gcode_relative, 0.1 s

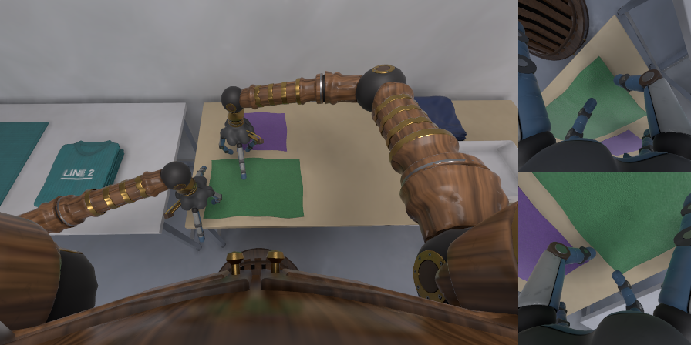R 622 71 933, -3 2 -100, -15 99 2, 52, tips 0 -36 179, 145 0 158, 0 36 178, -145 0 158. L 397 214 894, 7 -4 -100, -5 100 -5, 53, tips 0 36 179, 146 0 158, 0 -37 179, -146 0 157. Base. Camera 101 0 1704, 47 -2 -88, -3 -100 0

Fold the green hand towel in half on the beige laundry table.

T1 G91 G1 X0.9 Y14.5 Z-6.5 A-0.7 B0.0 C-0.4 S52.8
T2 G91 G1 X-4.0 Y0.9 Z-6.2 A-0.1 B-0.5 C0.6 S53.7
